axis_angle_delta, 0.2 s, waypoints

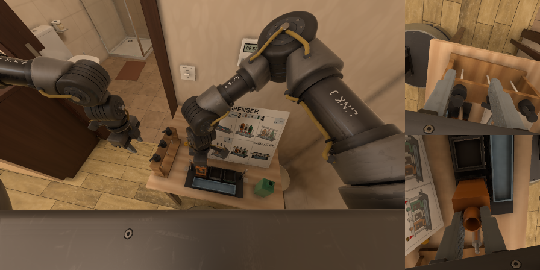R 361 3 938, 0 0 -100, -100 8 0, 21. L 400 265 1011, 1 -1 -100, 98 -20 1, 43. Base. Head 0 56. Camera 121 0 1498, 56 0 -83, 0 -100 0

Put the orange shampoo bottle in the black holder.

right position: -0.1 0.0 -0.5; gripper: 0.0
left position: 0.0 0.0 0.0
base: 0.0 0.0 0.0
